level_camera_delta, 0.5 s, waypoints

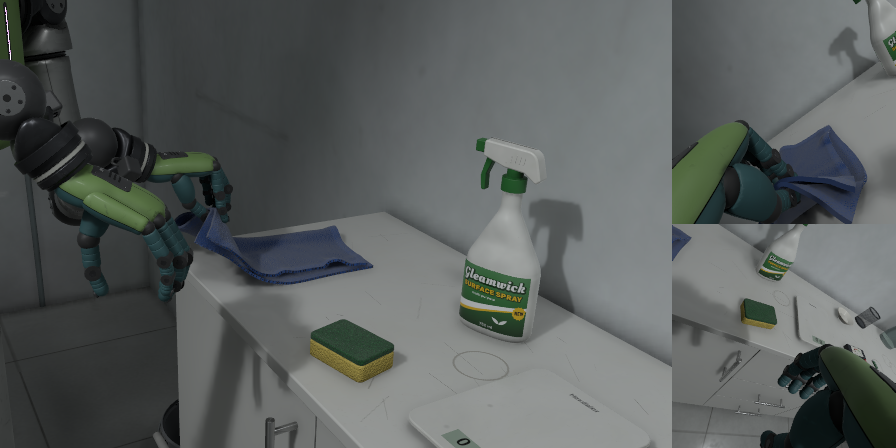R -195 340 710, 1 100 0, 98 -1 18, 50, tips 15 14 124, 21 79 125, 4 79 125, -12 80 122, -28 82 109. L -159 397 1086, 43 88 20, -77 47 -43, 0, tips 15 -33 125, 21 -49 125, 4 -48 126, -13 -47 121, -28 -49 109. Camera 497, 2 35 94, 100 -5 0

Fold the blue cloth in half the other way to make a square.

R500500500500500500501t500500500i500500500m500501500r500500500l500500500 L542478524478502536499t502480493i499509497m500506497r500500500l500500500
